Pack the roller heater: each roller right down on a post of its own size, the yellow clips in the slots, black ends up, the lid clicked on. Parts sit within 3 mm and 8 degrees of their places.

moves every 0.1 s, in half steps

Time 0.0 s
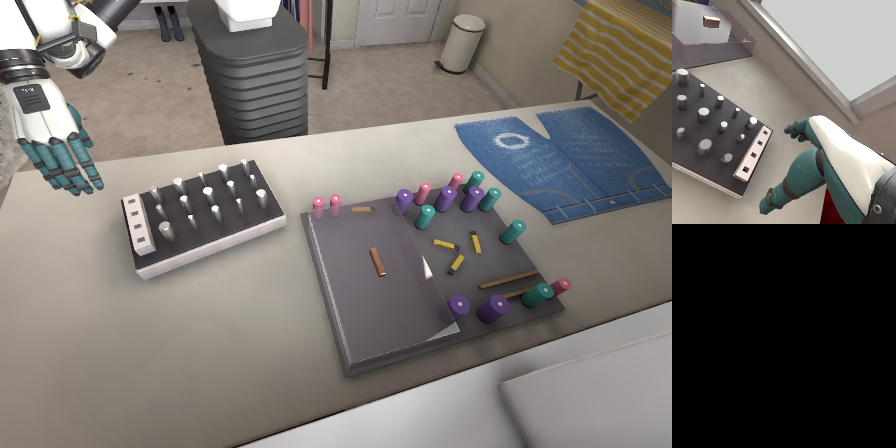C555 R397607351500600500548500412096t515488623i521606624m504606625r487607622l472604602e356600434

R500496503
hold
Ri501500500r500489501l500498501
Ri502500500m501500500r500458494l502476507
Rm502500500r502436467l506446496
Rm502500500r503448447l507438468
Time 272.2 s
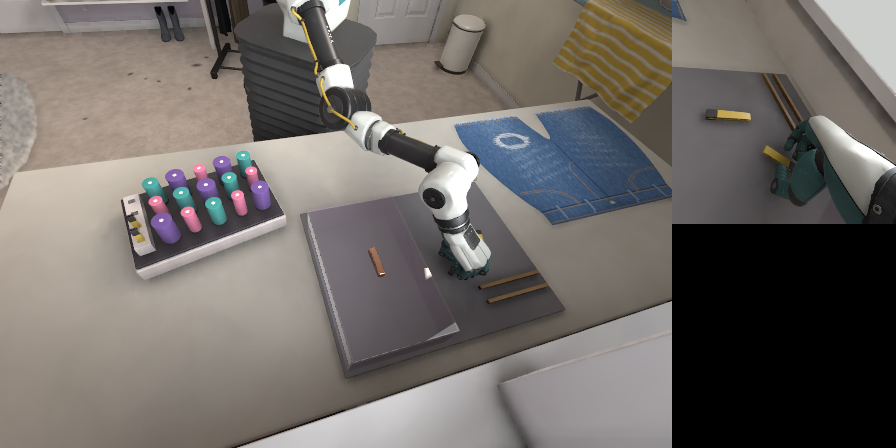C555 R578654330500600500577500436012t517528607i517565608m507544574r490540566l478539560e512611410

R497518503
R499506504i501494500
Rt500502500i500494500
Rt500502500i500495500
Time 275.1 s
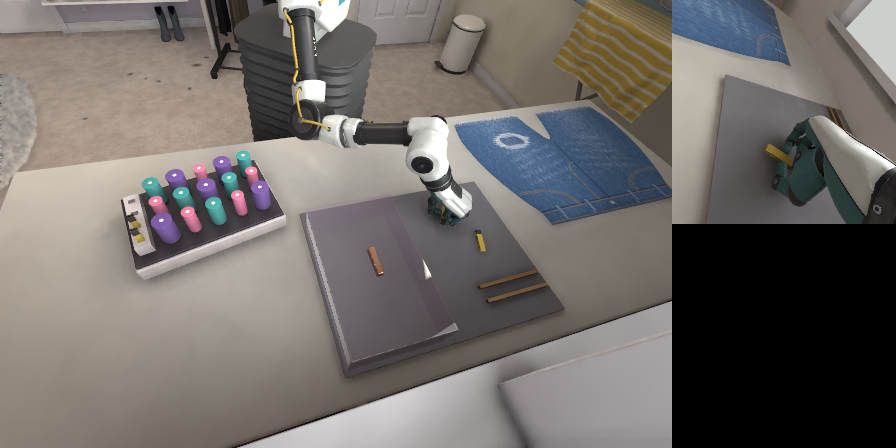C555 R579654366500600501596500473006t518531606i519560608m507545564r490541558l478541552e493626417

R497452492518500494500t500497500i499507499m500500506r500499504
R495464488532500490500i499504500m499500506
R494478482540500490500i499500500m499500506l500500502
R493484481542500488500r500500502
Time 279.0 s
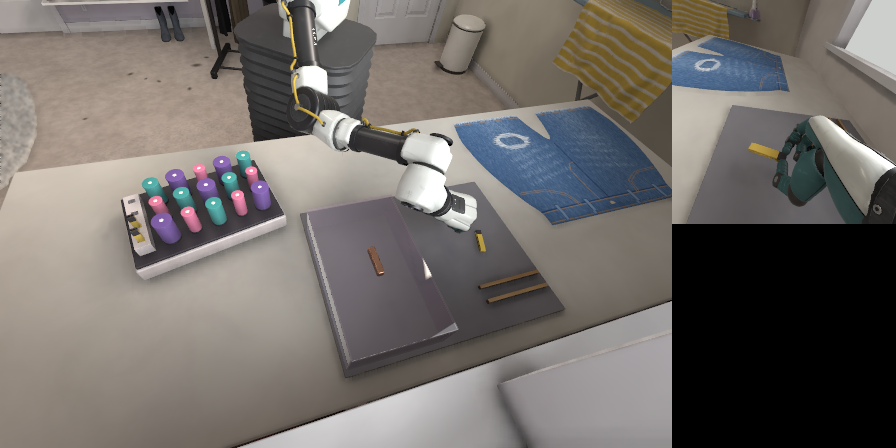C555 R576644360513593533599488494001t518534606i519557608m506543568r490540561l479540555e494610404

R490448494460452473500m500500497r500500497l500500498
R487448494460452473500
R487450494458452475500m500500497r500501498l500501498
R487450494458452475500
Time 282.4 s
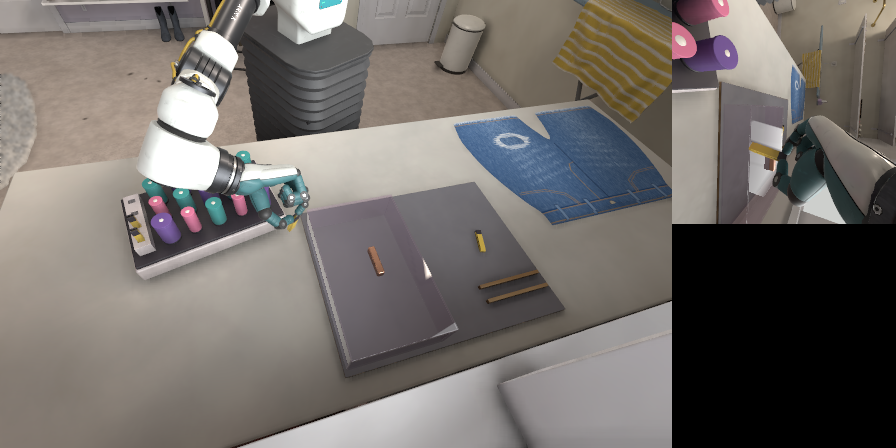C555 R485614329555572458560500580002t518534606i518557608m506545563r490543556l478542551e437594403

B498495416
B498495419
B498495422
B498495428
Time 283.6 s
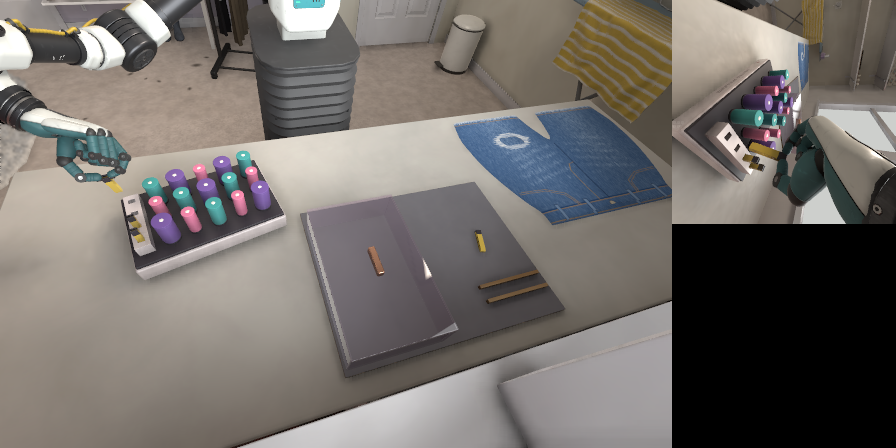C555 R402614346533572439588500547002t518534606i518557608m506545563r490543556l478542551e387594436

hold
hold
hold
R502496504
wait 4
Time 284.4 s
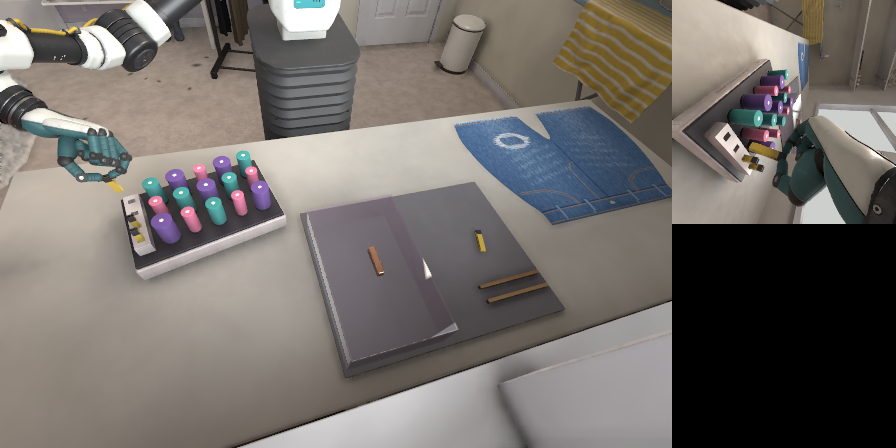C555 R403614346533572439588500547002t518534606i518557608m506545563r490543556l478542551e387594436

R507516495500498503500
R510534488500498506500
R514544483500498506500
R510540485500498506500
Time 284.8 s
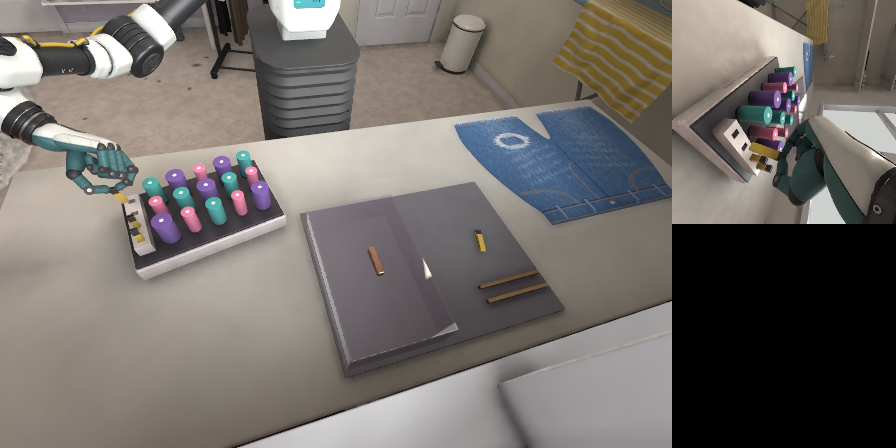C555 R404621343532573440588502548002t518534606i518557608m506545563r490543556l478542551e391596433

R512528489
R514516493
R514508496
R514504496
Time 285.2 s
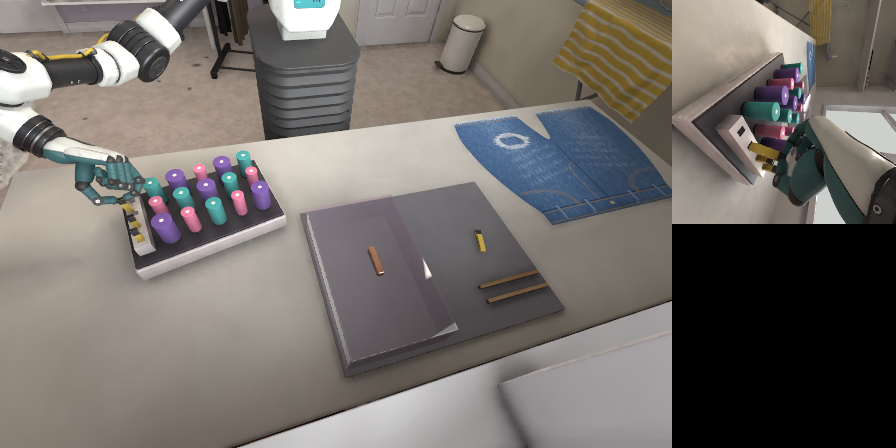C555 R406625341531574440587503549002t518534606i518557608m506545563r490543556l478542551e395597431

R514504496
R513504498498500499500
R505502507490500494500
R495500515476500488500
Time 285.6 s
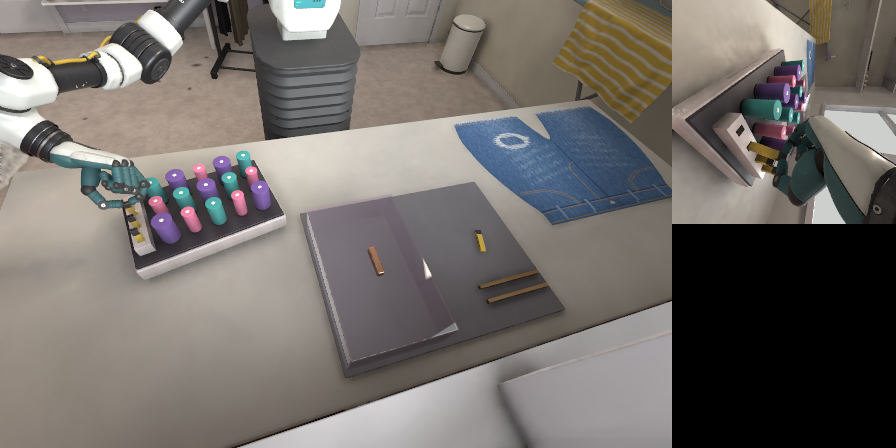C555 R408626341533571437587502549002t518534606i518557608m506545563r490543556l478542551e395598431

R489498522469500484500t499503498i501495497
R488498524467500483500t499504498i501494497
R490498521472500484500t499505497i501493496
R494498516478500486500t500506497i502492495
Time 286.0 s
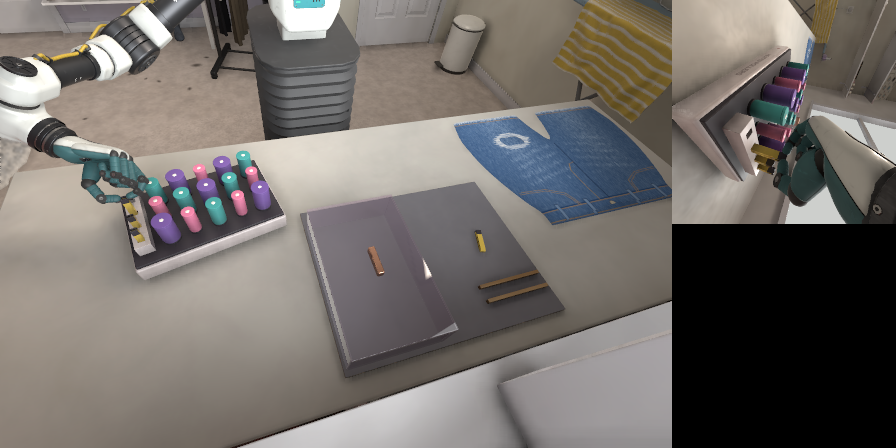C555 R406626344539553425588503548002t517534606i518557608m506545563r490543556l478542551e384600443

Rt500505497i502493496
R500496506494500498500t500502499i501495498
hold
hold
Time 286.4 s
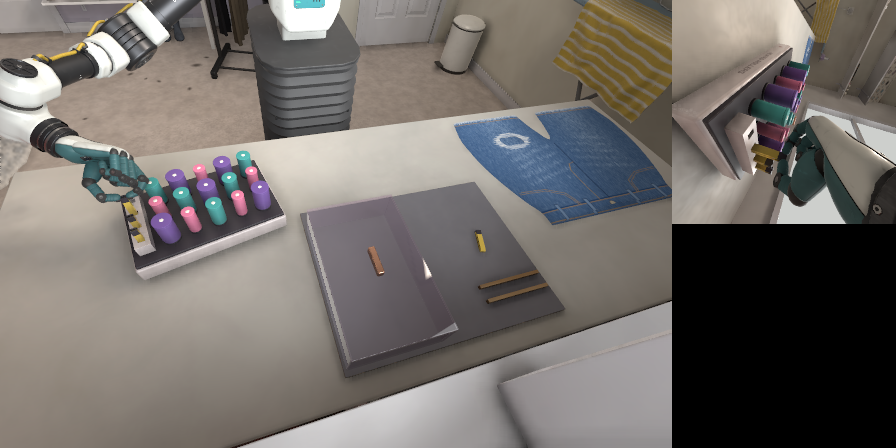C555 R406626344540549423588503548002t517534606i519557608m506545563r490543556l478542551e382600446

Ri501495497
hold
hold
R503506503
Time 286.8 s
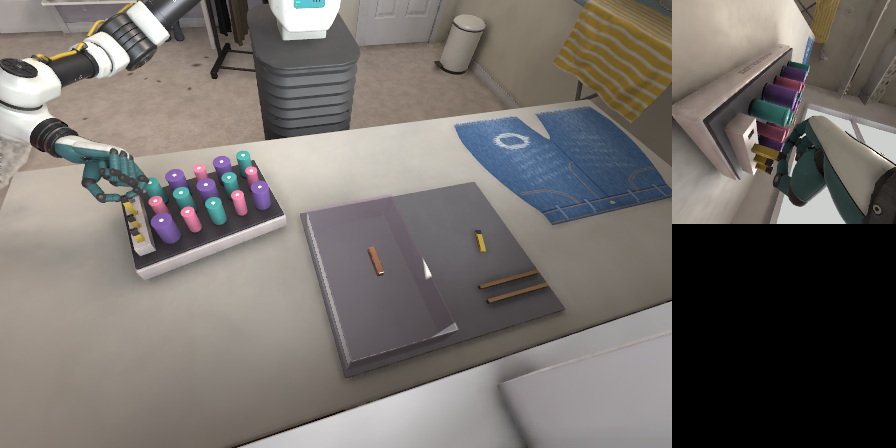C555 R405626344540549423588503548002t517534606i519557608m506545563r490543556l478542551e382600446

R503514503
R502516504
R500510503
R500504503
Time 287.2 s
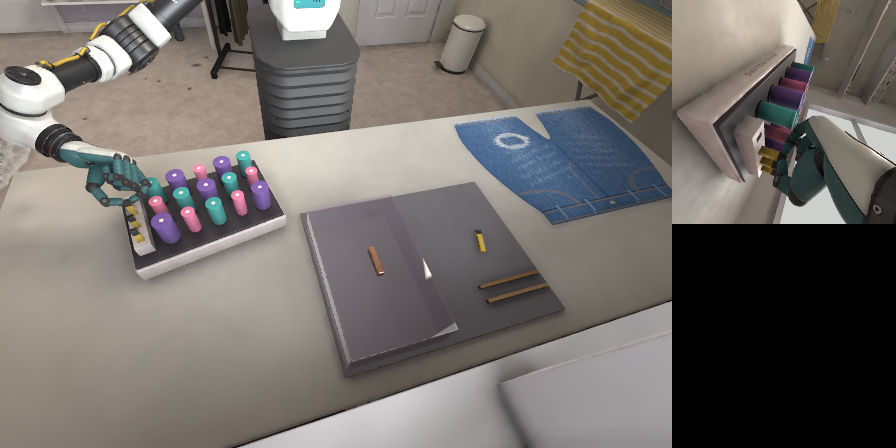C555 R406629344540549423588503548002t517534606i519557608m506545563r490543556l478542551e382601445

hold
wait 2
R502494504t500501499i500498499
Rt500501500i500499500
R502492504t500498500i500502500
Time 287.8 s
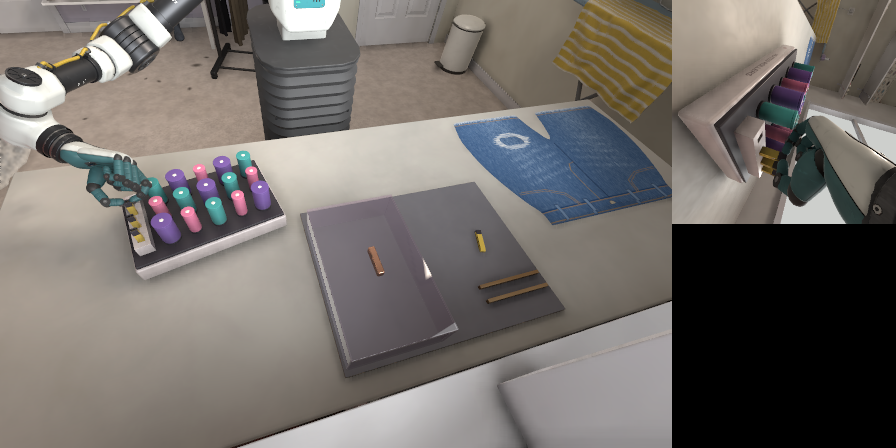C555 R406629344540549423588503548002t518534606i519557608m506545563r490543556l478542551e382601445

R500490503t500495501i500504500
R500472503506502500500t500496500
R497458503514508502500t500499500m500500501r500499501l500500501
R492456501531520503500t500498500i499505500m500499505r500498503l500499504
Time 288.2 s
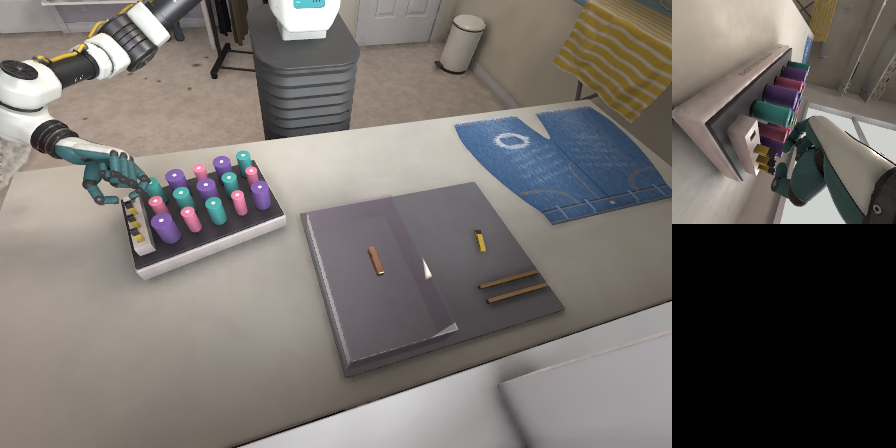C555 R405625344539552424589501546008t517530606i519561608m506545563r490543556l478542551e382599445

R487470500547532506500m500499506r500499503l500499503
R484482497553544506500m500500506r500498506l501498505
R483490496552550507500m500500506r500500504l501499502
R483492496546556505500m500500505r500499503
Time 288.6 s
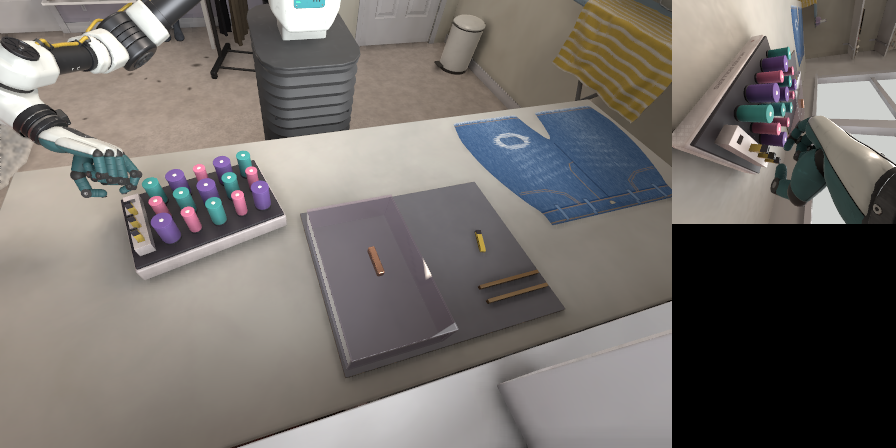C555 R401623344519576437597494522012t517528607i518566608m506544570r490541562l478540556e383598443

R484492494543560505500m500499504r500500502l500500502
R485494495537562503500r500500502l500500503
R487494494533564502500r500500502l500500502
R490494494528566498500r500500502l501500502
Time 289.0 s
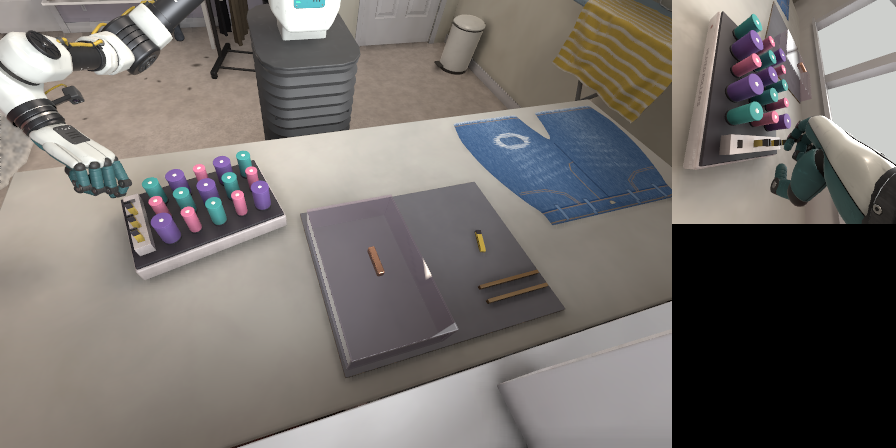C555 R397623343496590456598495481011t518528607i518566608m506543574r490541564l478540558e385600442

R492494493525568495500
R495494496522570493500
R498496496519570490500r500500501
R501496496516570487500
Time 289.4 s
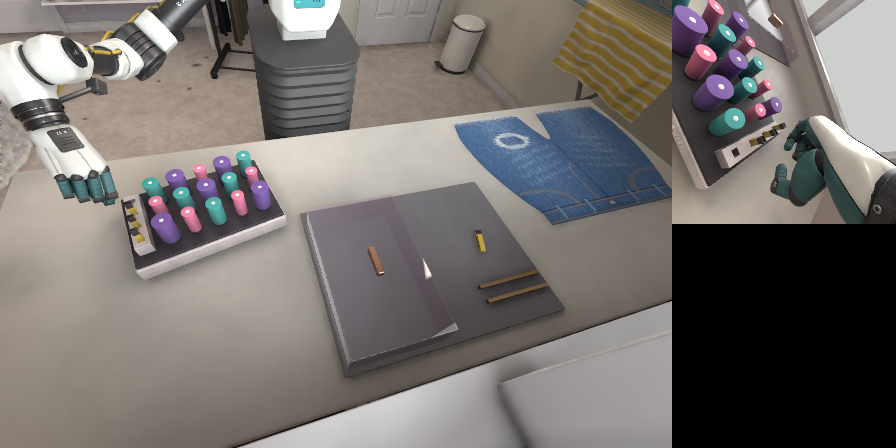C555 R395623342485596476579497439011t518528607i518566608m506543574r490541566l479540559e388603441

R504496493515570486500
R505496494516568485500
R508496494514568483500
R508496497513568482500
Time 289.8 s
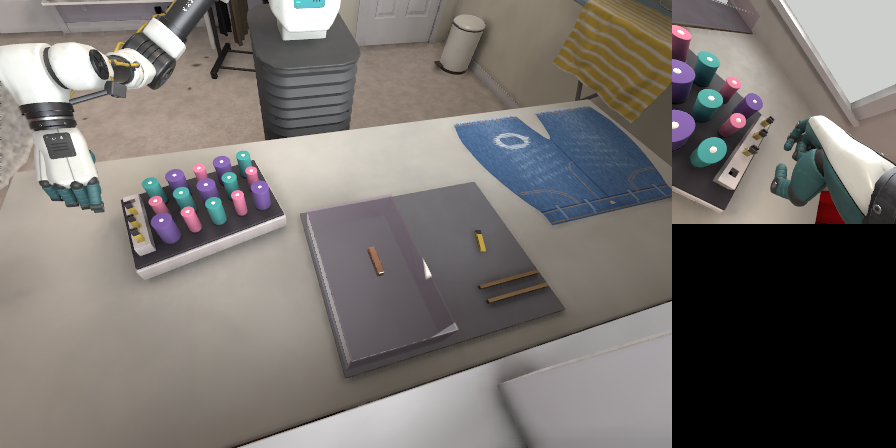C555 R396623341488599493544499410011t518528607i518566608m506543574r490541566l479540559e394607438

R510496495510570482500
R510494495511570481500
R511496496511570481500
R513498498511570481500
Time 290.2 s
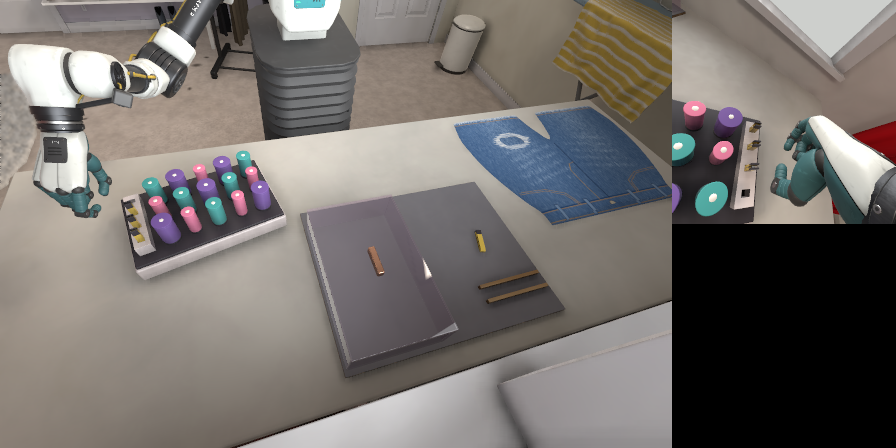C555 R398623340500600503500503400011t518528607i518566608m506543574r490541566l479540559e401610434

R514498499510570482500
R514498499509570484500
R513496500509570487500
R511496499508570488500
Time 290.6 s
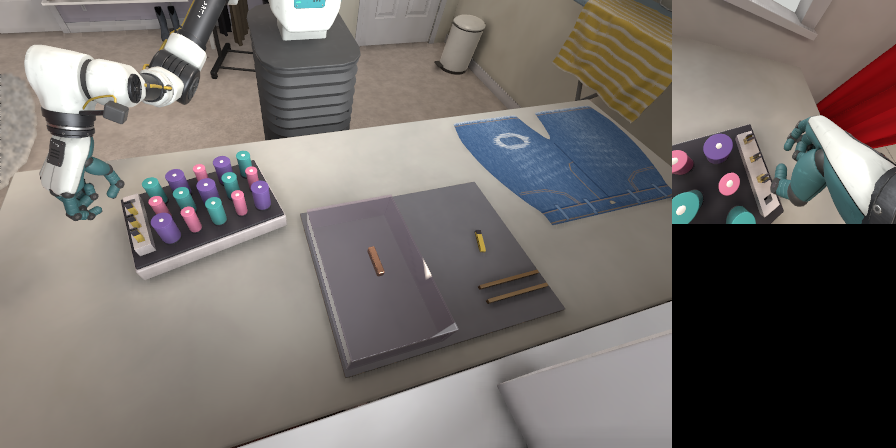C555 R400623340513599506457512411011t518528607i518566608m506543574r490541566l479540559e410611430

R513496500508570488500
R511498502507570492500
R510496503505572494500
R510496503504572498500
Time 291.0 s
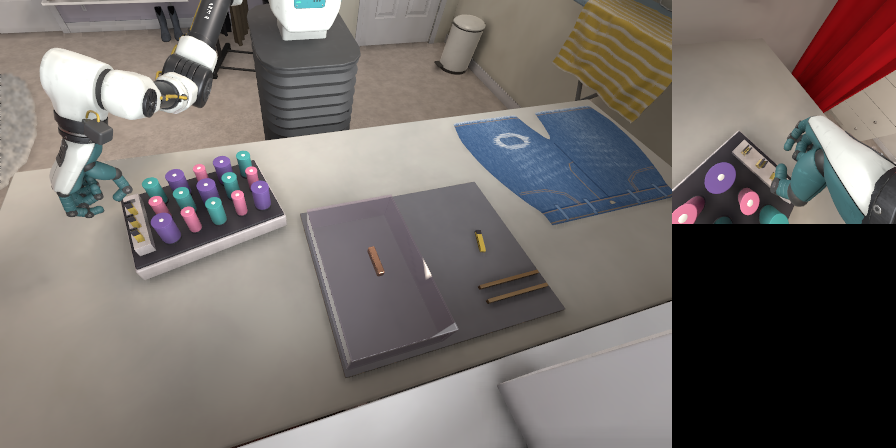C555 R403623339522598502422519440011t518528607i518566608m506543574r490541566l479540559e420609424

R509496505503572500500
R509498505502572504500
R509496505499572507500
R510496506495570512500
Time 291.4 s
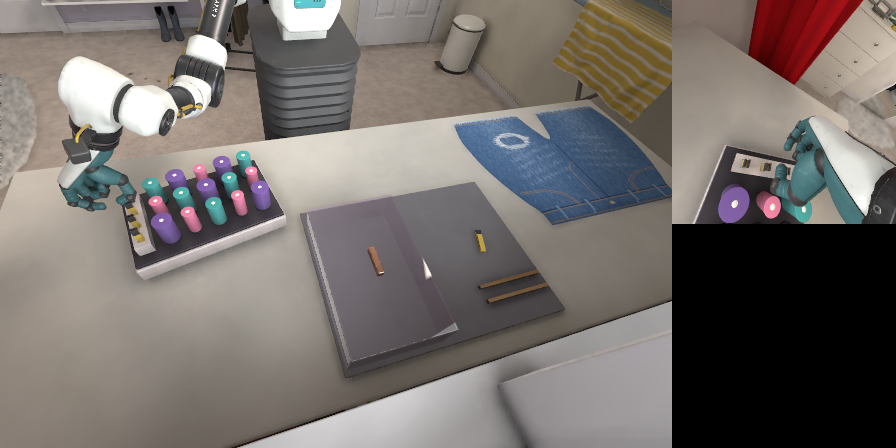C555 R404623339519598493403518483011t518528607i518566608m506543574r490541566l479540559e429606420

R509496508491570516500
R508498509486568520500
R509498508483566523500
R511500509479562524500
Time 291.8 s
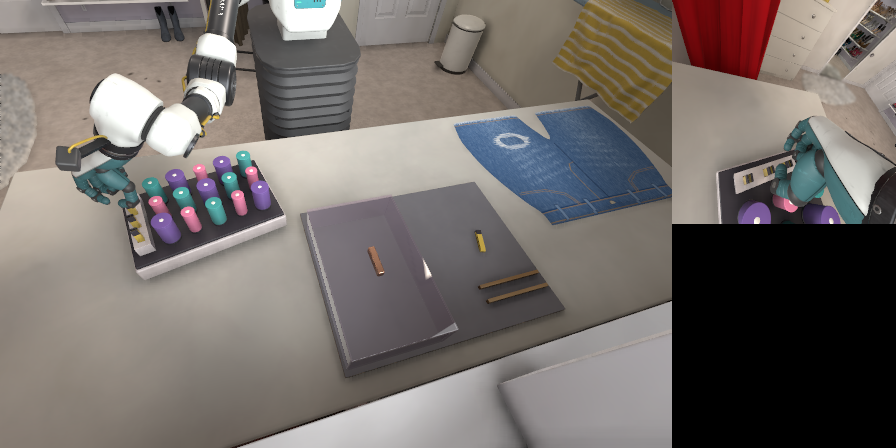C555 R405624340502598480404507526011t518528607i518566608m506543574r490541566l479540559e437604418

R512502508476556525500
R510512506477542520500
R507520504483526514500
R502516504491512508500
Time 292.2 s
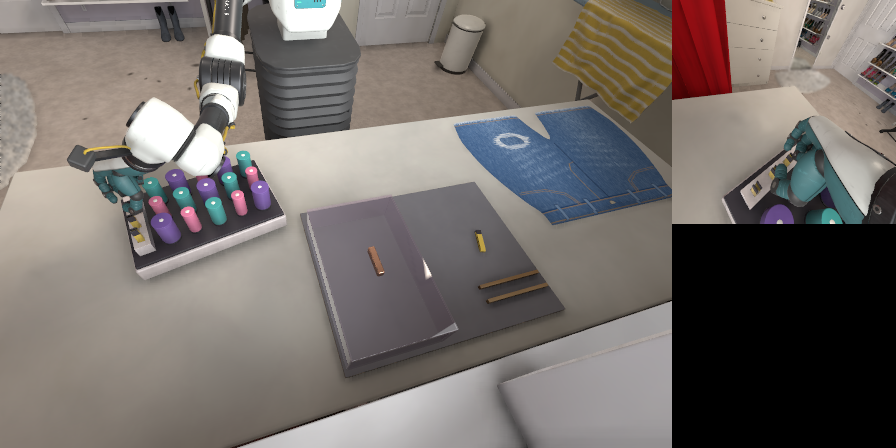C555 R406626340481593470415500553011t518528607i518566608m506543574r490541566l479540559e443604418

R500506503
hold
hold
B500501501
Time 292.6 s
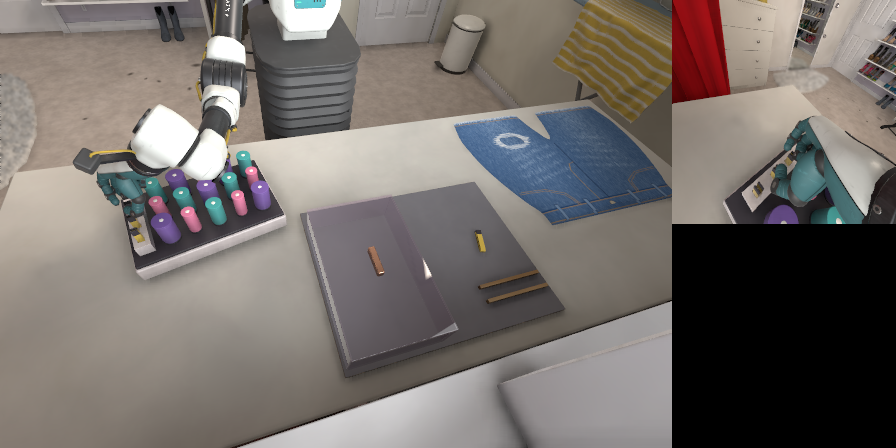C555 R406627340479593468416500554011t518528607i518566608m506543574r490541566l479540559e443605419

B501508506
B502521516
B504536528
B505549538
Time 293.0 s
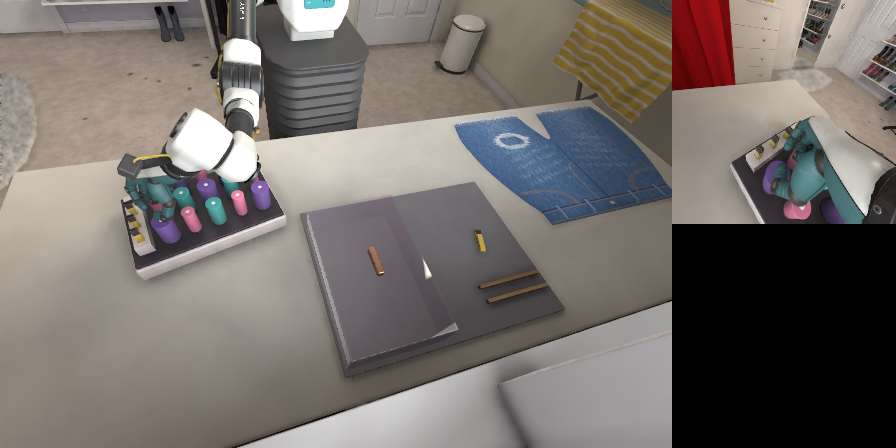C555 R425627338482593467413500550011t518528607i518566608m506543574r490541566l479540559e454605418

B505558546
R502494504500502500500 B505563549
R496496505 B505562549
B505557545
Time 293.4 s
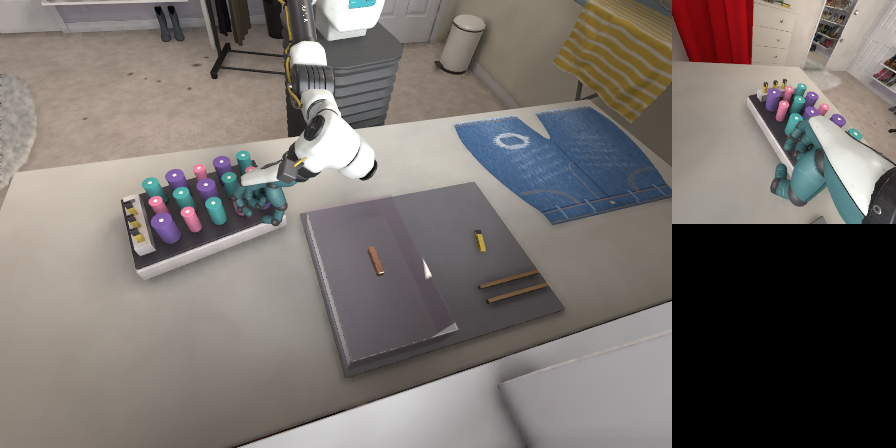C555 R476627338486593465408500538011t518528607i518566608m506543574r490541566l479540559e492605421

B504549539
B503537529
B502523518
B501510509
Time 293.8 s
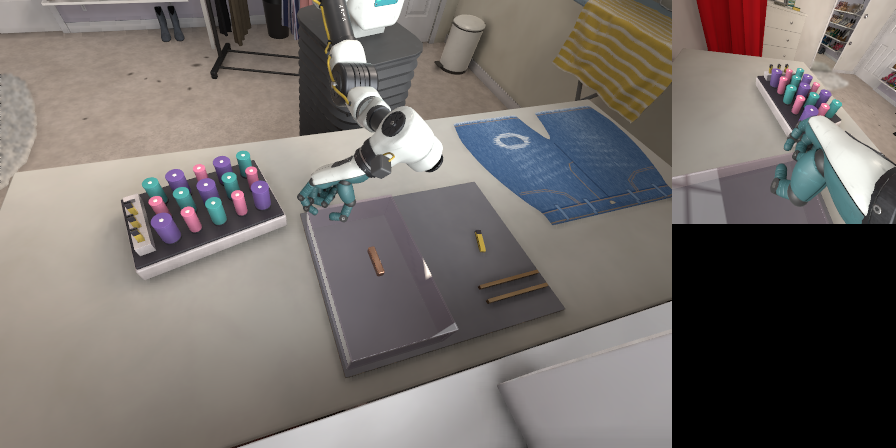C555 R502627340488593464405500531011t518528607i518566608m506543574r490541566l479540559e516605425

B504510510
B509522520
B515537533
B519550543
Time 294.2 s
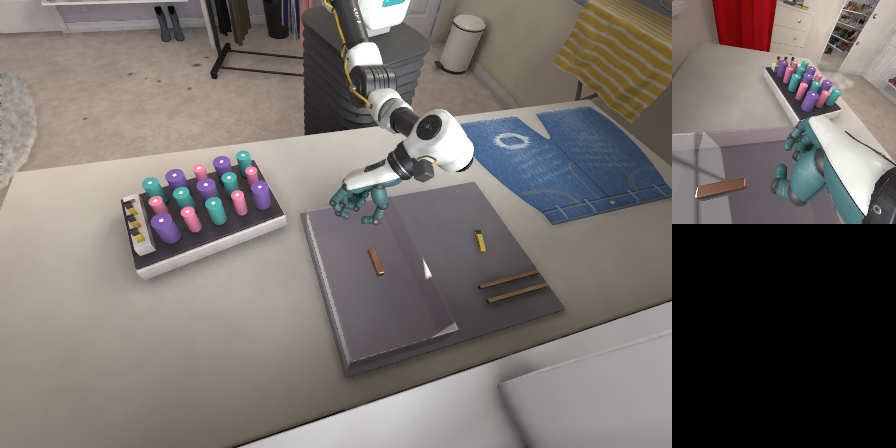C555 R524628340491593464403501525011t518528607i518566608m506543574r490541566l479540559e531604426

B522557549
B522560551
B521556549
B519551545
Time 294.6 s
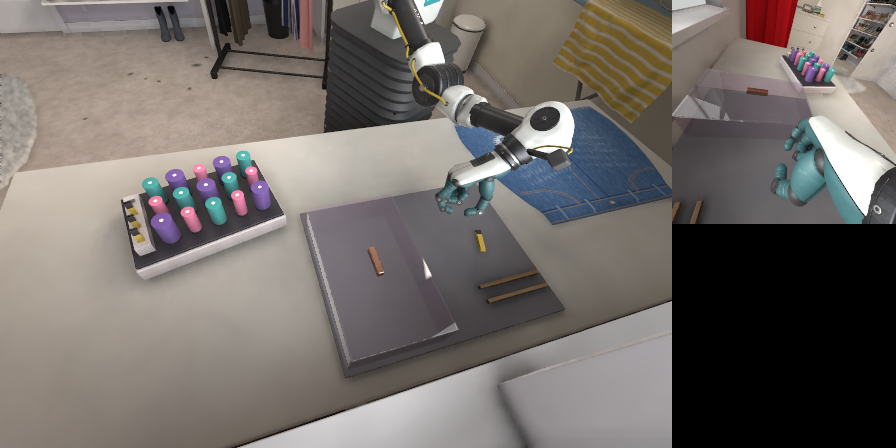C555 R572627346495593463401500512011t518528607i518566608m506543574r490541566l479540559e570605433

B515540536
B510528525
B505514512
hold
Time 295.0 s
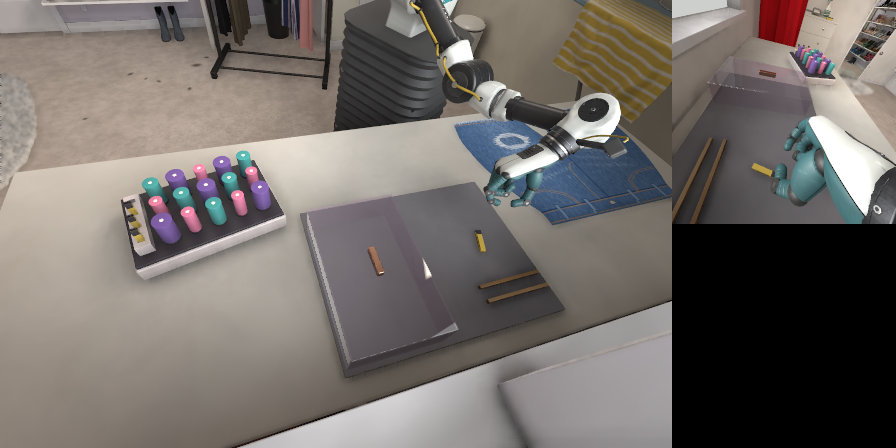C555 R599627353498593462400500505011t518528607i518566608m506543574r490541566l479540559e590605439

hold
hold
hold
hold
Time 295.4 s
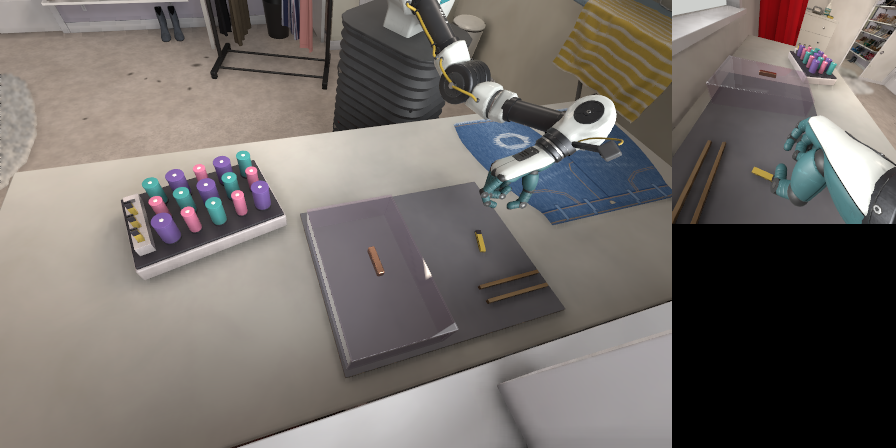C555 R597627352498593463400500505011t518528607i518566608m506543574r490541566l479540559e589605438

hold
hold
hold
hold
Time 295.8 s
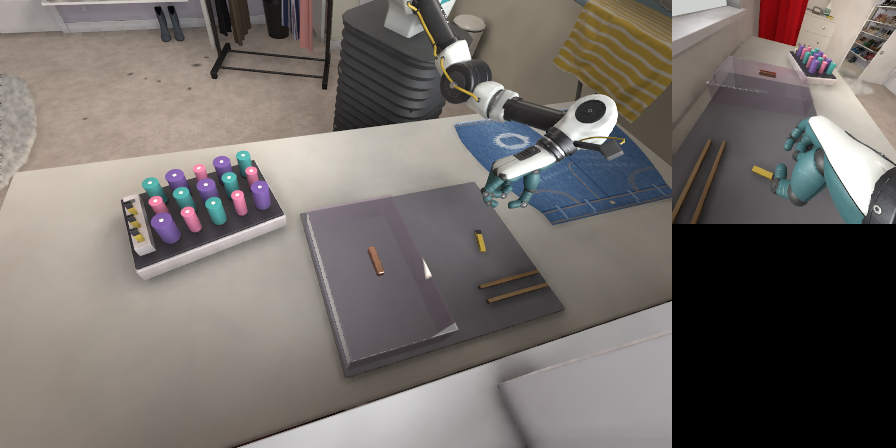C555 R598627352498593463400500505011t518528607i518566608m506543574r490541566l479540559e590605438

hold
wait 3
R499520504
R499548504
R499584507
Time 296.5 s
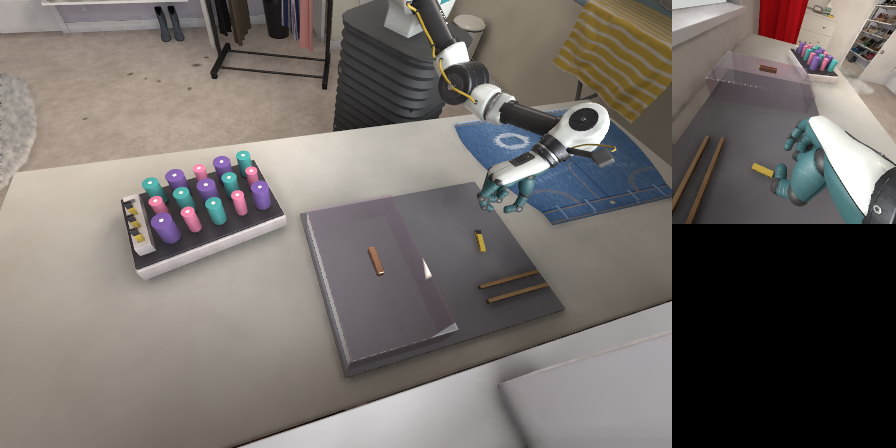C555 R598633353498593463400500505011t518528607i518566608m506543574r490541566l479540559e589606439

R499600507500502500500
R498602509
R498584506
R499558504
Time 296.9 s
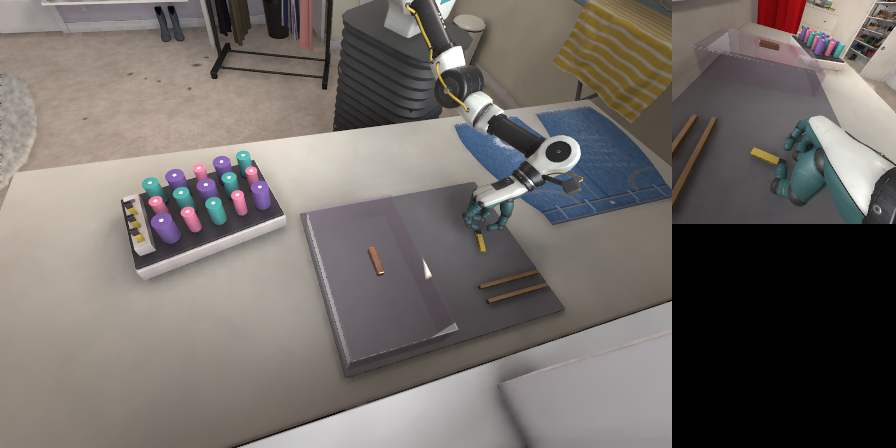C555 R597652353498593463400500505011t518528607i518566608m506543574r490541566l479540559e588610442

R499538504t500505500i500495500
R500518503
R499506502i500495500
Ri501495500
